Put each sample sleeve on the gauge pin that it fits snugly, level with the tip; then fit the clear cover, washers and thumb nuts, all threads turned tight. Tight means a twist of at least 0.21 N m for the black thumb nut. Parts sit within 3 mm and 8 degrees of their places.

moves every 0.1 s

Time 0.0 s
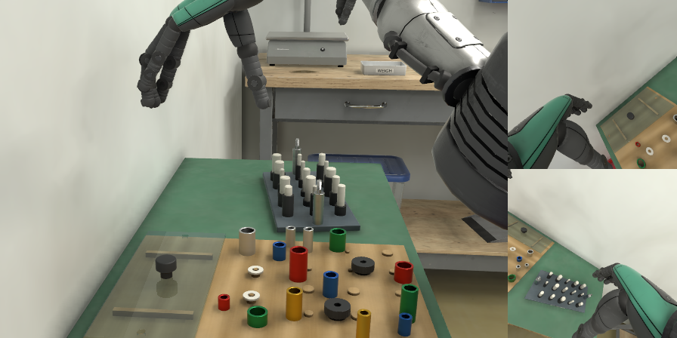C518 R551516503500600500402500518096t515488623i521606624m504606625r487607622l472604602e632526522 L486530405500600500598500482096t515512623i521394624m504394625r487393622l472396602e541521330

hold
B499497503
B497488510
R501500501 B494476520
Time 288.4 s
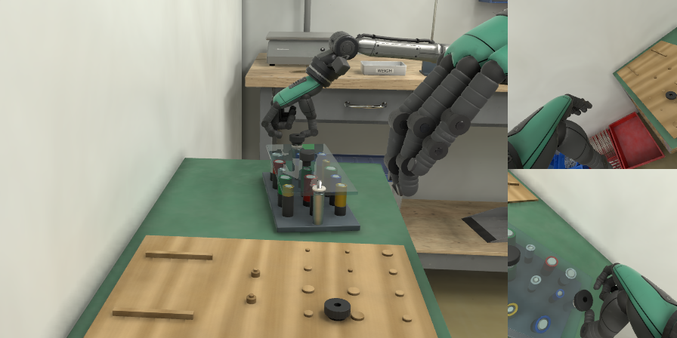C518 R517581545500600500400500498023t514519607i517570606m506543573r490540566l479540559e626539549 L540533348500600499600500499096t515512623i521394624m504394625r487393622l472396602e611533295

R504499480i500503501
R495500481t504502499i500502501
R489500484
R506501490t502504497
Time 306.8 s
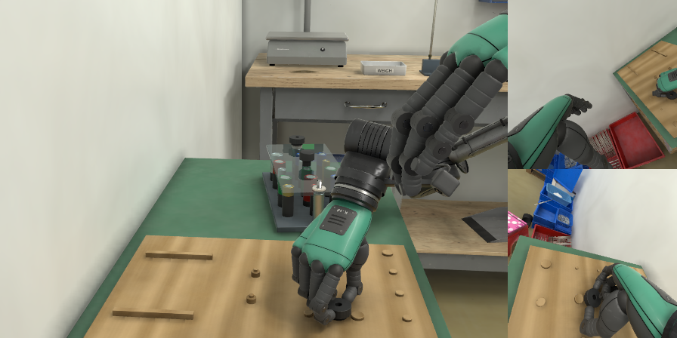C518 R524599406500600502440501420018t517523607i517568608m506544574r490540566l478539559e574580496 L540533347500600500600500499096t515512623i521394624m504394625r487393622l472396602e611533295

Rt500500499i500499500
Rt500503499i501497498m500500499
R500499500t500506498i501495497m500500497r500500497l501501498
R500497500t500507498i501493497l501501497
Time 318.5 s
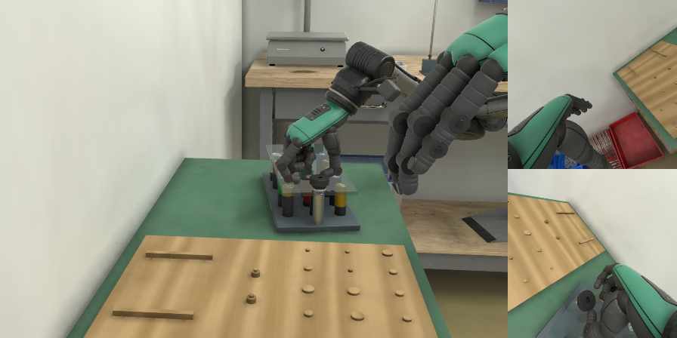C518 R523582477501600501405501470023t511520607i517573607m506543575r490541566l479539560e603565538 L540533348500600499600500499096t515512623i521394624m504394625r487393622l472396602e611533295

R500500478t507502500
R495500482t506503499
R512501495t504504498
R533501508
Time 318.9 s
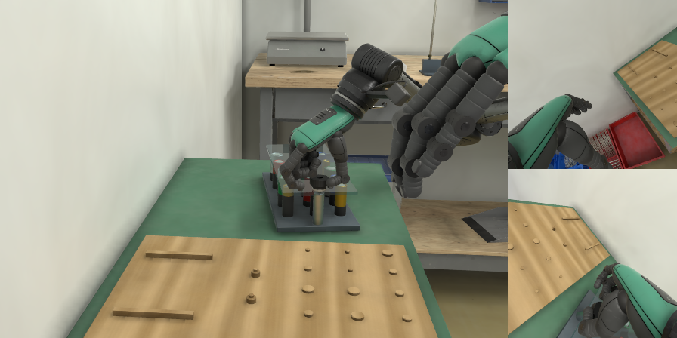C518 R525582470501600501405501470022t519521606i517573608m506543575r490541566l479539560e601567536 L540533347500600500600500499096t515512623i521394624m504394625r487393622l472396602e611533295

R524499513t499500500
R502498512t497499500
R490500514
R490500519t498499500
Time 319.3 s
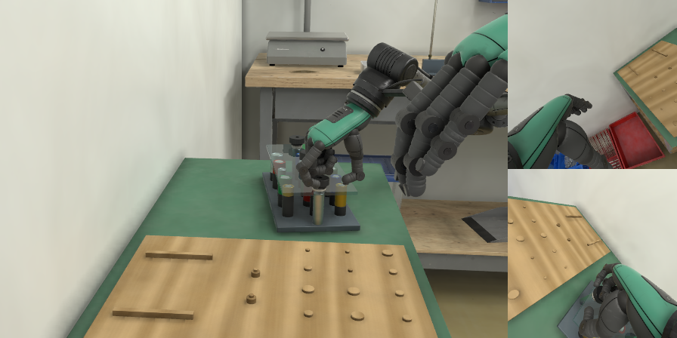C518 R529582474500600501405501469024t517521606i518577609m506543575r490541566l479539560e607564540 L541533346500600500600500499096t515512623i521394624m504394625r487393622l472396602e612533295

R499500522i499495499e514486509
R504500518i499493498
R490500506i500491498
R474500492i500491498
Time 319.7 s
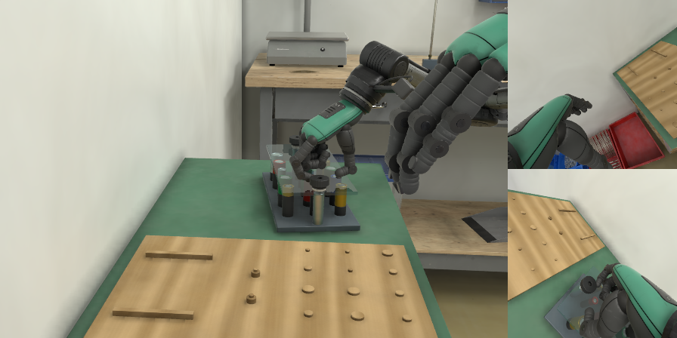C518 R527582481501600500405501470023t516520606i516573608m506543575r490541566l479539560e610561542 L540532348500600499600500499096t515512623i521394624m504394625r487393622l472396602e611533295

R480500485i500496499
R497500485i499501500
R505500485t502502500i499503501
R502501482t504502500
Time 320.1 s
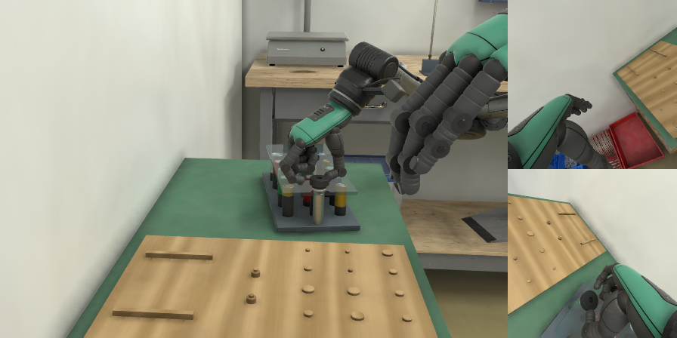C518 R523582476501600500405501470023t513519607i517571607m506543575r490541566l479539560e603565538 L540532348500600499600500499096t515512623i521394624m504394625r487393622l472396602e611533295

R496500482t505503499
R494501485
R509501498t501504498
R527500510
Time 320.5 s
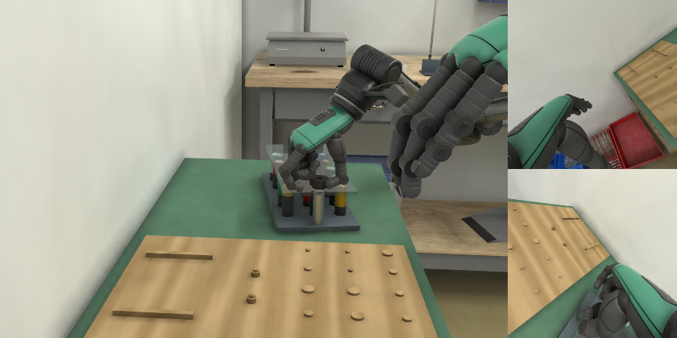C518 R524582471501600501405501470022t518521606i516573608m506543575r490541566l479539560e601567536 L540533347500600500600500499096t515512623i521394624m504394625r487393622l472396602e611533295

R522499515t499500500
R504499514t498499501
R495500516
R496501518i500495498
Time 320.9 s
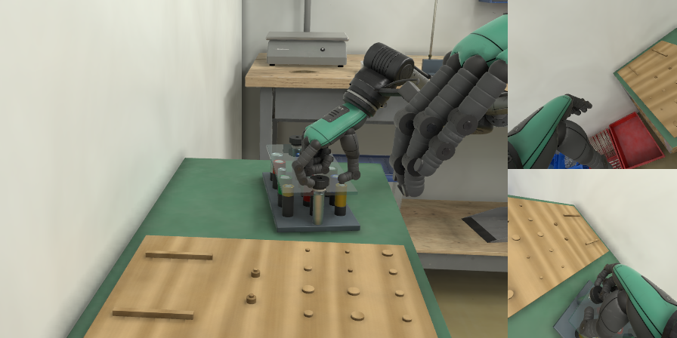C518 R528582476500600501405501469024t517521607i516578609m506543575r490541566l479539560e608563541 L540533346500600500600500499096t515512623i521394624m504394625r487393622l472396602e612533295

R503501517i500494498
R505500513i501492498
R490500503i501491498
R474500492i501491498
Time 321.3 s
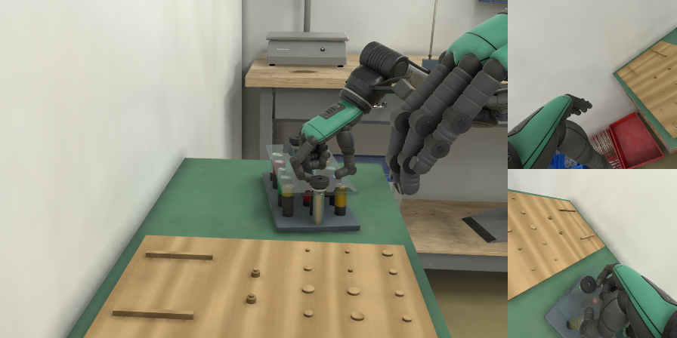C518 R527582481501600500405501470022t516521607i517573607m506543575r490541566l479539560e610562542 L540532348500600500600500499096t515512623i521394624m504394625r487393622l472396602e611533295

R480500486
R497500485i500501501
R505500484i500503501
R503500482t504503499
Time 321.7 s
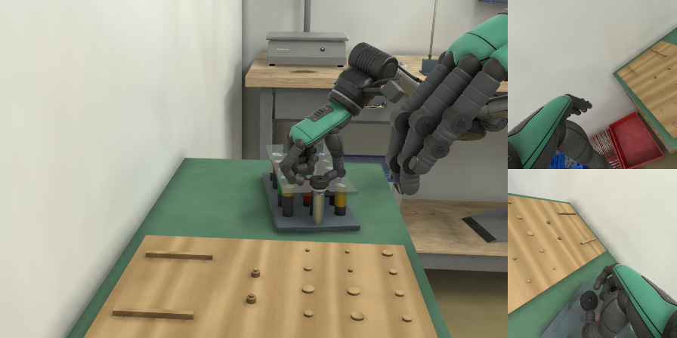C518 R523582476501600501405501470023t513519607i517571607m506543575r490541566l479539560e603566537 L540532348500600499600500499096t515512623i521394624m504394625r487393622l472396602e611533295

R497500482t505503498i499502500
R493500483t506503498
R502500493t504504497
R514500505t501503498
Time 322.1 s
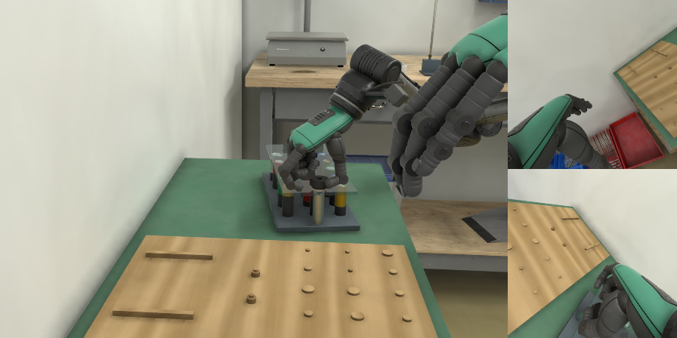C518 R523582470501600501405501470022t519521606i517573607m506543575r490541566l479539560e600568535 L540533347500600500600500499096t515512623i521394624m504394625r487393622l472396602e612533295

R512499515t499501500
R502499518t498499501
R498500511
R498500503
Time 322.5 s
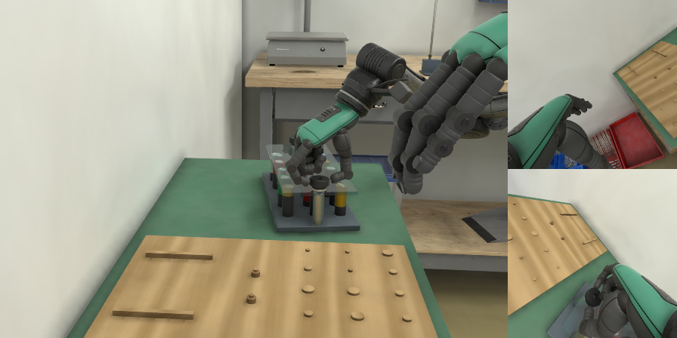C518 R526582476501600500405501470022t517521606i517573607m506543575r490541566l479539560e605565539 L540533347500600500600500499096t515512623i521394624m504394625r487393622l472396602e611533295

R499500500
hold
Rt499503500i500497500
Rt500505500i501495500
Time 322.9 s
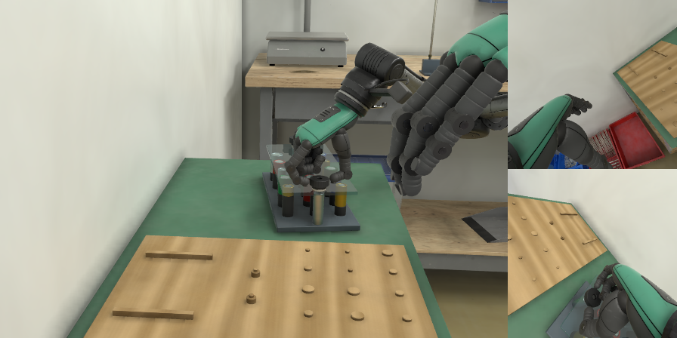C518 R525582476501600500405501470021t517522606i517572607m506543575r490541566l479539560e605565539 L540533347500600500600500499096t515512623i521394624m504394625r487393622l472396602e611533295

hold
Ri501495500
Rt500500499i500497499m500500499
Rt500507497i501492496m500500497r500500497l500500498
Rt501514495i502486493
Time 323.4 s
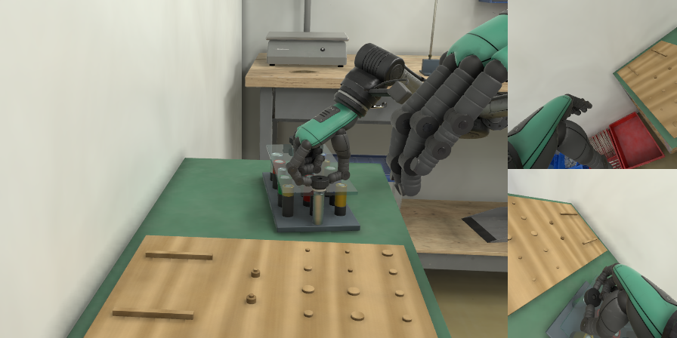C518 R525582476501600501405501470015t517525606i517568607m506543573r490541565l479539559e605565539 L540533347500600500600500499096t515512623i521394624m504394625r487393622l472396602e611533295

Rt502515495i503485493m500500497l501500497
R501499500500501500500t502517494i503483493m500500497r500500497l501501497
R501499500500508501500m500500497
R501500500500515501500i503483492m500500497r500500497l500500498
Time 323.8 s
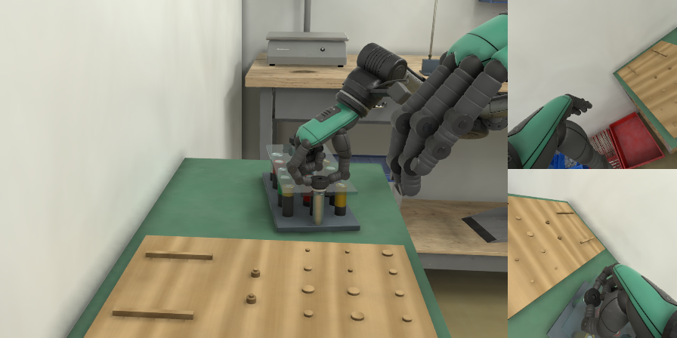C518 R525582476500600500403500477015t516526606i517568608m506543569r490541561l479540555e605565539 L540533347500600500600500499096t515512623i521394624m504394625r487393622l472396602e611533295

R501500500500518500500m500500497r500500497l500500498
R501500501500519500500
R501500501500519500500m500500497r499501497l500501498
R501500500500518500500e490502494
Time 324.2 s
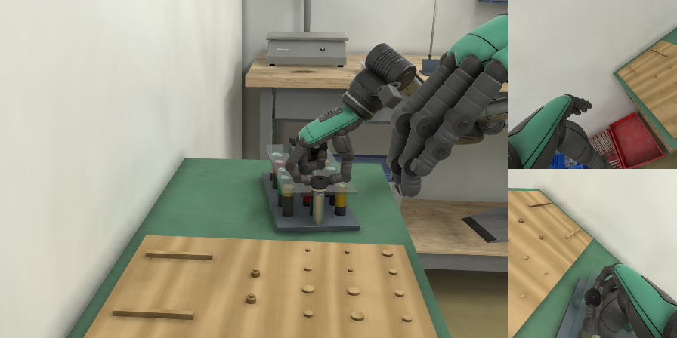C518 R525582476501600500400501504015t515526606i518568608m506543566r490541558l479540553e601567536 L540533347500600500600500499096t515512623i521394624m504394625r487393622l472396602e611533295

R501500501500511500500
Rm500501498r500501498l500501498
R501499501500501500500
hold
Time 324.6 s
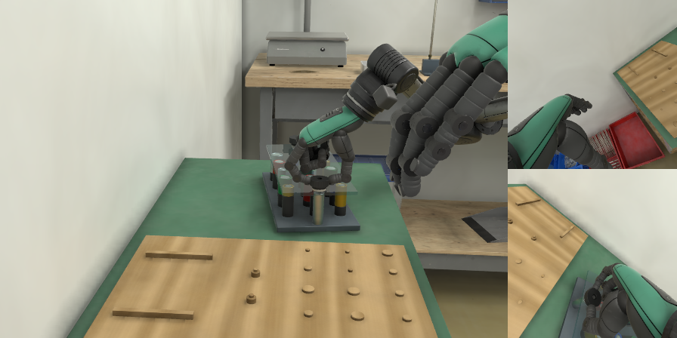C518 R525582476501600500401501511015t514526606i518568608m506544563r490542556l478541551e600567535 L540533347500600500600500499096t515512623i521394624m504394625r487393622l472396602e611533295

R501500501500502500500
R501500501500508500500
R501500501500515500500
R501499501500518500500
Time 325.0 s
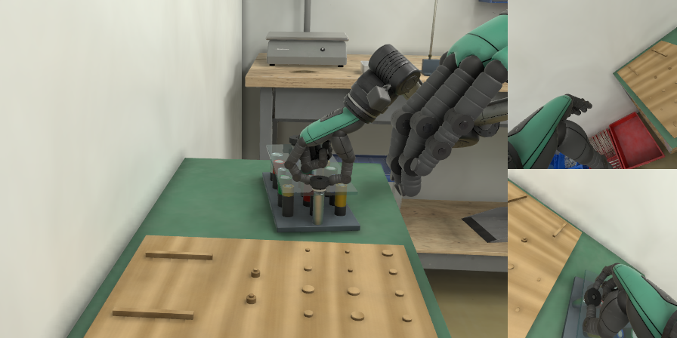C518 R526582476501600500402500522015t514526606i518568608m506544563r490542556l478542551e597568533 L540533347500600500600500499096t515512623i521394624m504394625r487393622l472396602e612533295

R501499500500518501500t506516493m500501499r500501500
R501499500500512501500
hold
hold
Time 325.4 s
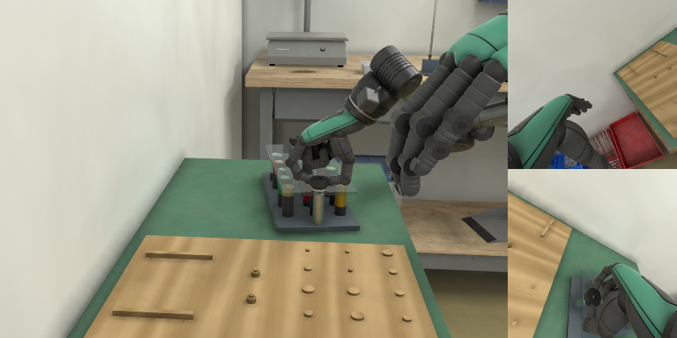C518 R526582476500600500407500538015t514526606i518568608m506545562r490543556l478542551e594570530 L540533347500600500600500499096t515512623i521394624m504394625r487393622l472396602e611533295

R501499501500502500500t505512495i501487494
R501499501500503500500t502504499i501495499
R501499500500504500500t500499500i500501500
R501498500500504500500t499499500
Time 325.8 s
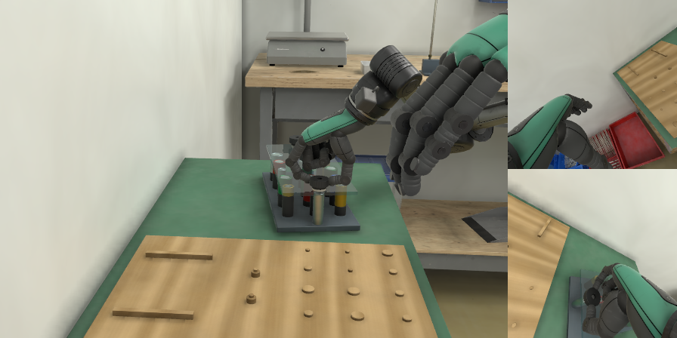C518 R526582476500600500409500541017t514525606i518569608m506545562r490543556l478542551e594570530 L540533347500600500600500499096t515512623i521394624m504394625r487393622l472396602e611533295

R500496500t499498500i500502500
R501493500t500497500i500502499
R505485499500497500500t499494500i499506499m500499502r500499501l500499501e498486507
R509477499500492500500t500494500i498507500m500498506r500497503e502474514
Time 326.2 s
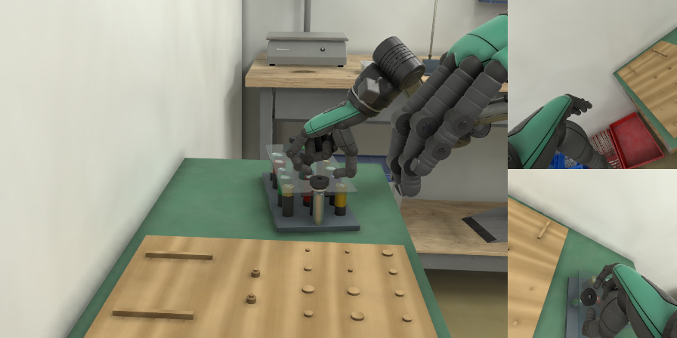C518 R527577476500600501408500539023t513521606i517573608m506545563r490542557l478541551e592568530 L540533347500600500600500499096t515512623i521394624m504394625r487393622l472396602e611533295

R512473500500487500500t501495500i499505500m500498507r500498506l500499504e507472517
R514473500500484500500t502498500m500499507r500499504e511478515
R515475500500482500500t502499500m500500506r500500503l501499506
R514475500500482500500r500500502
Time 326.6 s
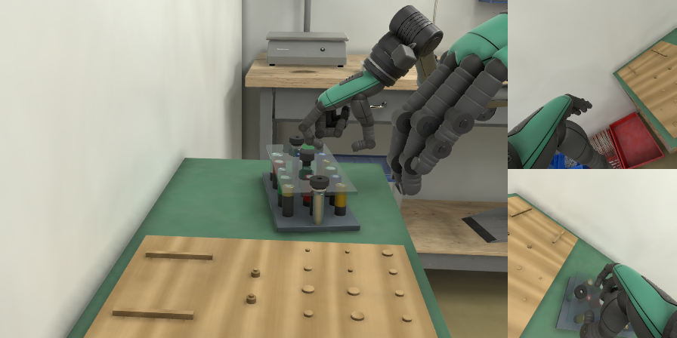C518 R533566476500600501401499516028t515517606i517577608m506543572r490540562l478540557e596558537 L540533347500600500600500499096t515512623i521394624m504394625r487393622l472396602e611533295

R513476500500483499500t501500500r500500502l501499504
R513476500500485499500m500500501r500500502l500500502
R510481500499489500500r500500502
R507488500499494500500r500500502
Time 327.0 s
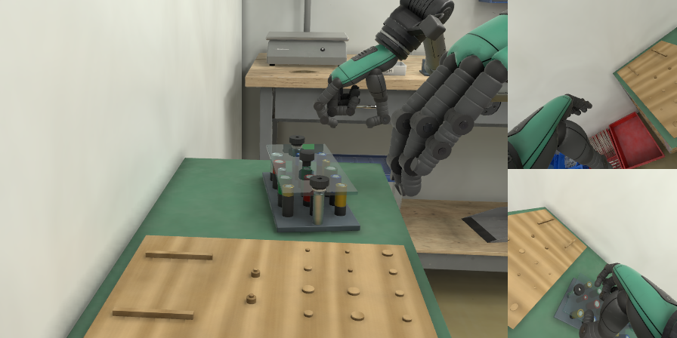C518 R538557476500600500400500496028t516517607i517577608m506543574r490540564l478539559e600554540 L540533347500600500600500499096t515512623i521394624m504394625r487393622l472396602e611533295

R504494500500497500500r500500502
R501498500
hold
hold
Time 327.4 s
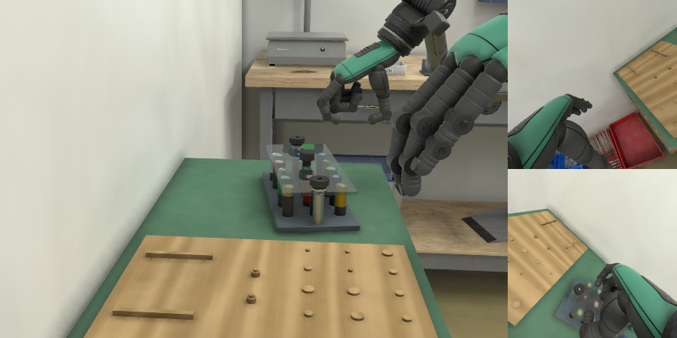C518 R538556476500600501400500495028t516517607i517577608m506543574r490540566l478539559e600554540 L540533347500600500600500499096t515512623i521394624m504394625r487393622l472396602e611533295

R500500500
hold
hold
hold
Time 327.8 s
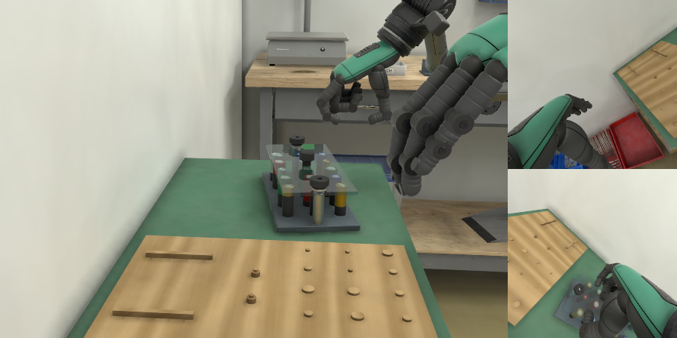C518 R538556476500600500400500495028t516517607i517577608m506543574r490540566l478539559e600554540 L540533347500600500600500499096t515512623i521394624m504394625r487393622l472396602e611533295

hold
hold
hold
hold
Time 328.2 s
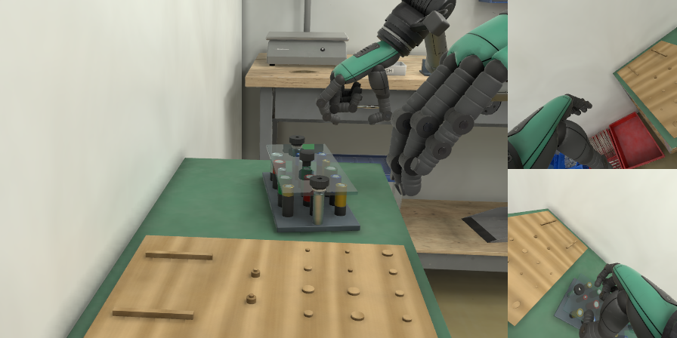C518 R538556476500600500400500495028t516517607i517577608m506543574r490540566l478539559e600554540 L540533347500600500600500499096t515512623i521394624m504394625r487393622l472396602e611533295

done
